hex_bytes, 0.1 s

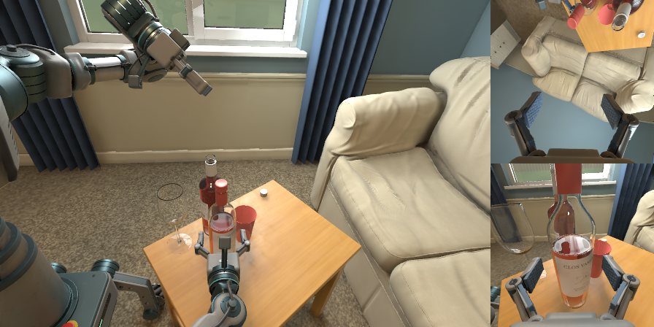R -38 541 421, -10 13 99, 99 0 10, 96. L -74 198 528, 74 63 -22, -5 39 92, 96. Camera 1174, 2 59 81, 100 -4 0

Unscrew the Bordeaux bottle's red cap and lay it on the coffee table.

7F07FF881800800800000800800800800800800000
